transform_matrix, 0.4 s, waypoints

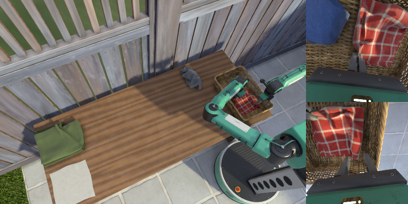R 418 -82 892, -2 0 -100, 14 -99 0, 43. L 537 40 839, -14 -13 -98, -99 -1 14, 4. Base. Camera 136 956 2326, 39 -19 -90, -43 -90 1
right matrix: 0.991 0.135 -0.018 0.418 0.135 -0.991 0.000 -0.082 -0.017 -0.003 -1.000 0.892; gripper: 0.043
left matrix: 0.027 -0.990 -0.140 0.537 -0.991 -0.008 -0.133 0.040 0.130 0.142 -0.981 0.839; gripper: 0.004
base: 0.000 0.000 0.000

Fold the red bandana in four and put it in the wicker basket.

right matrix: 1.000 0.006 -0.018 0.405 0.006 -1.000 0.002 -0.082 -0.018 -0.002 -1.000 0.887
left matrix: 0.026 -0.990 -0.138 0.536 -0.991 -0.008 -0.132 0.040 0.130 0.140 -0.982 0.840; gripper: 0.000
